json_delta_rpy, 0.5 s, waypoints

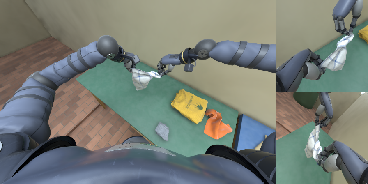R 501 -119 1131, 5 8 -100, 49 87 10, 0, tips 17 43 123, 22 57 125, 4 57 124, -12 52 122, -28 54 109. L 502 64 1143, 0 0 -100, -90 44 0, 0, tips 15 -46 122, 21 -57 125, 4 -55 124, -13 -53 122, -28 -55 109. Base. Head 3 58. Camera 119 4 1528, 53 3 -85, 5 -100 0

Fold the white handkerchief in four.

{"right": {"position": {"x": 0.4, "y": 20.8, "z": -31.9}, "rotation": {"roll": 2.3, "pitch": -1.6, "yaw": -6.6}, "thumb": {"thumb_x": -0.2, "thumb_y": 8.7, "thumb_z": -3.6}, "index": {"index_x": -0.7, "index_y": -7.9, "index_z": -2.9}, "middle": {"middle_x": 0.3, "middle_y": -1.9, "middle_z": -1.0}, "ring": {"ring_x": 0.0, "ring_y": -0.1, "ring_z": 0.0}, "little": {"little_x": 0.1, "little_y": 0.0, "little_z": 0.0}}, "left": {"position": {"x": 0.5, "y": -20.3, "z": 47.5}, "rotation": {"roll": 0.0, "pitch": 0.0, "yaw": 9.6}, "thumb": {"thumb_x": 1.7, "thumb_y": -5.6, "thumb_z": -2.3}, "index": {"index_x": -0.4, "index_y": 6.0, "index_z": -2.1}, "middle": {"middle_x": 0.1, "middle_y": 0.2, "middle_z": 0.0}, "ring": {"ring_x": 0.0, "ring_y": 0.1, "ring_z": 0.0}, "little": {"little_x": 0.0, "little_y": -0.5, "little_z": 0.1}}, "head": {"pan": -0.2, "tilt": 0.0}}
